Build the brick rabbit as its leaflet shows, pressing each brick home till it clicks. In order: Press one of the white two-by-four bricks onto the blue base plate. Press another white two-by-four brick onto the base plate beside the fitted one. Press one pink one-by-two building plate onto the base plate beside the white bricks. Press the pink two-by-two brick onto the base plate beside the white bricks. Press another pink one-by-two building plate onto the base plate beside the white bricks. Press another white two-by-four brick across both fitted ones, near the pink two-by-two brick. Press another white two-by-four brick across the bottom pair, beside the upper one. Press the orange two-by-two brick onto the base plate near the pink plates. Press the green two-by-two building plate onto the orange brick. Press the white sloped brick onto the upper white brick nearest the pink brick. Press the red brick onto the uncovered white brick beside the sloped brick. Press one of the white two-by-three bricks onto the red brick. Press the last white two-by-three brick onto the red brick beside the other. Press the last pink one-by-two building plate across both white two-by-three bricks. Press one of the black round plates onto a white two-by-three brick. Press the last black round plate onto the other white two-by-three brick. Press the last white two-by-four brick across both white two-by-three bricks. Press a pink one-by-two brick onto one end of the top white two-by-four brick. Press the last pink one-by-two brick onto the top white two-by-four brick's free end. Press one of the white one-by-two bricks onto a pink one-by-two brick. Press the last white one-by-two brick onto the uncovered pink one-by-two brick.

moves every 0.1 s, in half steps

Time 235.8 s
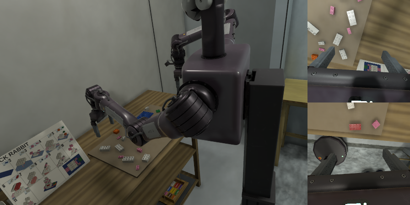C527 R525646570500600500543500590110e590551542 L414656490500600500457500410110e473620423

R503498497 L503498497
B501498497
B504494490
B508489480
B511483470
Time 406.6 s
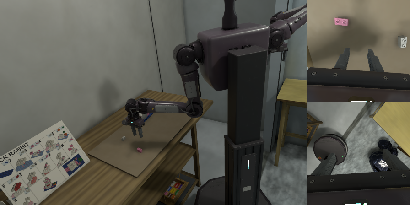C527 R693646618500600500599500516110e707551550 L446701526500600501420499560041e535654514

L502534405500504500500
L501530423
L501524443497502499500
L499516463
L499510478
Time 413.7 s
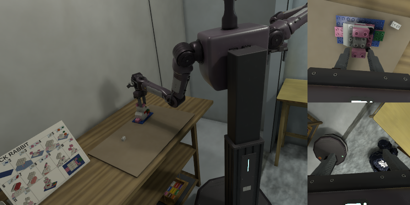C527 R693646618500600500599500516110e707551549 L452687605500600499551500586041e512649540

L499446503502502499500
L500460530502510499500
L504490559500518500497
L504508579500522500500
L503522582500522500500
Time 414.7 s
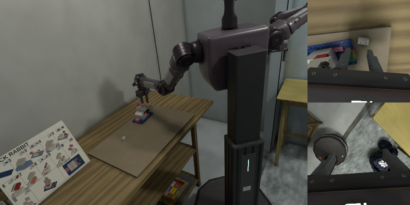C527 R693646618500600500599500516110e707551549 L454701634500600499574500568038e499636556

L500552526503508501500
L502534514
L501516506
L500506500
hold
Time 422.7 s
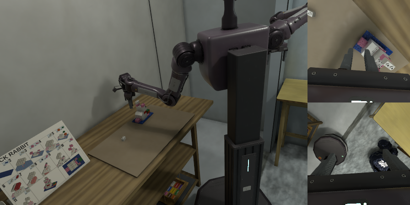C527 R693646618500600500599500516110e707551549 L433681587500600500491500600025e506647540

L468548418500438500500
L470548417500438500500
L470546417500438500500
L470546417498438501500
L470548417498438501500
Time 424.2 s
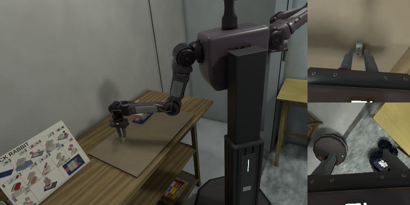C527 R693646618500600500599500516110e707551549 L418708544499600500405500532025e506651521

L499520498
L501536497500500500481
L502528499
L500512500
hold
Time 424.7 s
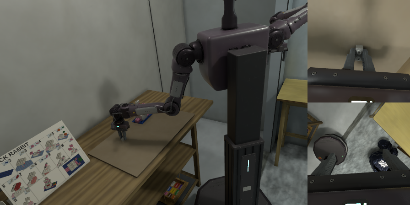C527 R693646618500600500599500516110e707551549 L418713544500600500405500533015e505651521

L499500498
hold
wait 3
L499478498
L503456503
L515450524501502497500
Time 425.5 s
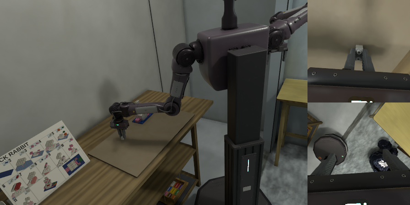C527 R692646618500600500599500516110e707551549 L418709544499600500405499533014e506651521

L531452550501506497500
L541450569500508500500
L546450576500508500500
L548452579500508500500
L549456581500508500500e505500511
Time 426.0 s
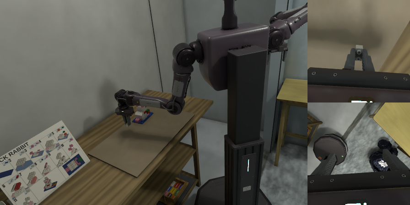C527 R693646618500600500599500516110e707551549 L427696560499600500408500538014e510652525

L550456583501508497500e499498513
L547456582501508497500e496496521
L547456582500508500500
L547456582500508500500
L548458584502508499500
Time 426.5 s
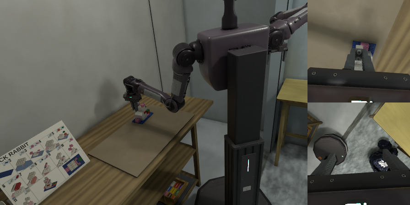C527 R693646618500600500599500516110e707551549 L442683586500600499411500546014e509651530

L548464579502508499500
L540476567502506499500
L530488553502506499500
L519496533
L509498516500502500500
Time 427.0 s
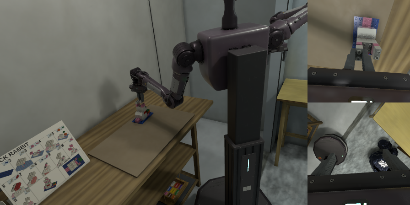C527 R693646618500600500599500516110e707551549 L452678604500600500414500551014e509649537

L502500505
L500500500
hold
hold
L498512496
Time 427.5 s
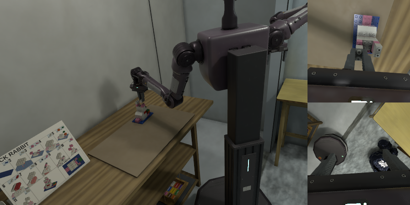C527 R693646618500600500599500516110e707551549 L453678605500600500414500551014e508648538

L498522496
L498520496
L499510498
L499506498
L499506498
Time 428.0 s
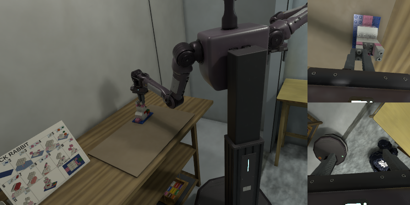C527 R693646618500600500599500516110e707551549 L453682604500600500414500551014e509649537

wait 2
L500500496
L500498496
L500500496
hold
L498508496
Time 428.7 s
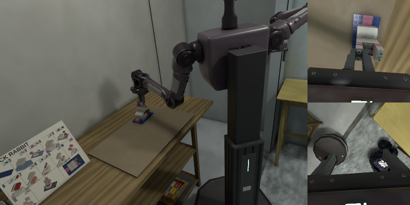C527 R693646618500600500599500516110e707551549 L453682604500600500414499551014e509649537

L498516496
L500516496
hold
hold
L501506497499498498511
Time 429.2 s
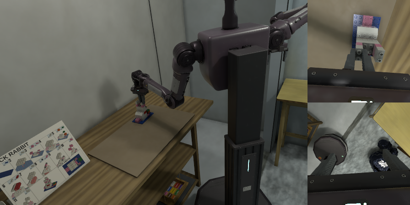C527 R693646618500600500599500516110e707551549 L453683604499600500414499551014e509649537

L501500497
hold
hold
hold
hold
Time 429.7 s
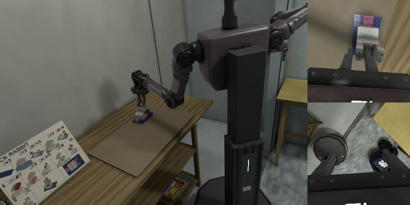C527 R693646618500600500599500516110e707551549 L453683604500600500414500551025e510649536

hold
hold
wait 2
L499468498
L499440494
L494446481
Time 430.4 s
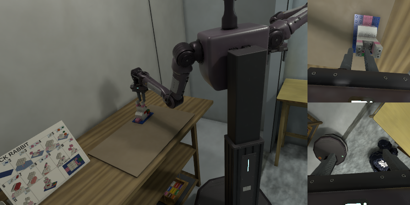C527 R693646618500600500599500516110e707551549 L453677604500600500414500550025e509649537

L487468464500500500540
L479484448500500500540
L476490436500502500540
L477494438500500500540
L480496445500500500540e495504474
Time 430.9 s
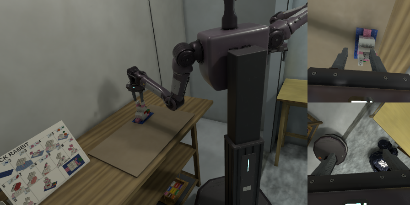C527 R693646618500600500599500516110e707551549 L448671591499600500414499551056e510650533

L486500463500500500540e492502477
L493502479500500500540e495502489
L496500491500500500540e498500496
L498500496500500500532
hold
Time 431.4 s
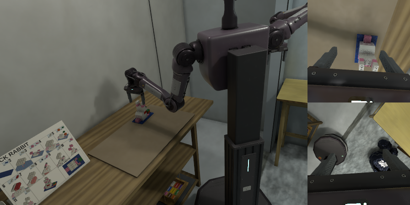C527 R693646618500600500599500516110e707551549 L446671585500600501414499551099e509651529

hold
hold
hold
hold
hold
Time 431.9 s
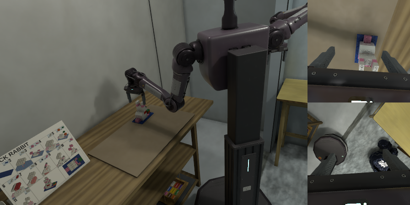C527 R693646618500600500599500516110e707551549 L446672585500600500414499551110e509651529

hold
hold
hold
hold
hold
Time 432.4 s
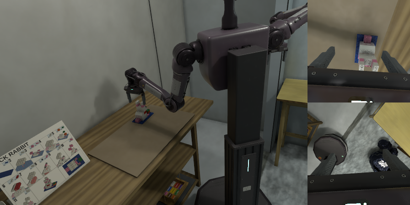C527 R693646618500600500599500516110e707551549 L446672585500600500414499551110e509651529

done
